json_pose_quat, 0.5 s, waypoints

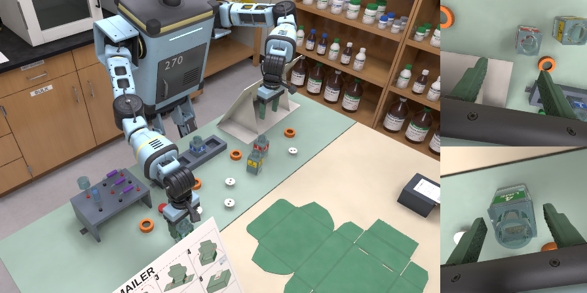R 612 -451 75, 0 0 -100, 4 -100 0, 74. L 502 88 206, 0 -1 -100, 0 -100 1, 65. Base. Camera 1202 -889 1044, -53 54 -65, 70 71 2
{"right": {"position": [0.612, -0.451, 0.075], "rotation": [0.002, -1.000, -0.022, -0.002], "gripper": 0.074}, "left": {"position": [0.502, 0.088, 0.206], "rotation": [0.004, 1.000, -0.002, 0.002], "gripper": 0.065}, "base": [0.000, 0.000, 0.000]}

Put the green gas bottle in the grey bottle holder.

{"right": {"position": [0.613, -0.452, 0.072], "rotation": [0.002, -1.000, -0.022, -0.003], "gripper": 0.037}}
